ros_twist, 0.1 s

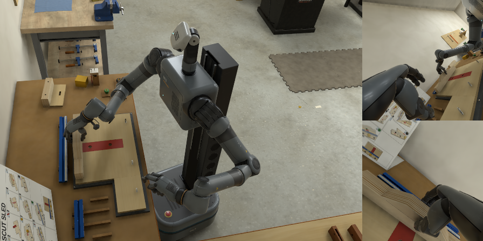R 570 -117 92, 2 -1 -100, 97 -24 2, 31, tips 17 21 123, 26 69 124, 6 69 124, -15 69 121. L 368 344 205, 38 -55 -75, -43 61 -67, 66, tips 16 -5 123, 27 -88 125, 6 -88 125, -13 -40 67. Base. Camera 727 1074 1454, -37 -59 -72, -89 45 8

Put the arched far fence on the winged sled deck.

right_twist: {linear: {x: -0.001, y: -0.010, z: -0.021}, angular: {x: 0.00, y: 0.00, z: 0.00}}
right_gripper: {position: 0.016}
right_thumb: {thumb_x: 0.000, thumb_y: 0.000, thumb_z: 0.000}
right_index: {index_x: 0.000, index_y: 0.000, index_z: 0.000}
right_middle: {middle_x: 0.000, middle_y: 0.000, middle_z: 0.000}
right_ring: {ring_x: 0.000, ring_y: 0.000, ring_z: 0.000}
left_twist: {linear: {x: 0.000, y: 0.000, z: 0.000}, angular: {x: 0.00, y: 0.00, z: 0.00}}
left_gripper: {position: 0.066}
left_thumb: {thumb_x: 0.000, thumb_y: 0.000, thumb_z: 0.000}
left_index: {index_x: 0.000, index_y: 0.000, index_z: 0.000}
left_middle: {middle_x: 0.000, middle_y: 0.000, middle_z: 0.000}
left_ring: {ring_x: 0.000, ring_y: 0.000, ring_z: 0.000}
cmd_vel: {linear: {x: 0.000, y: 0.000}, angular: {z: 0.00}}
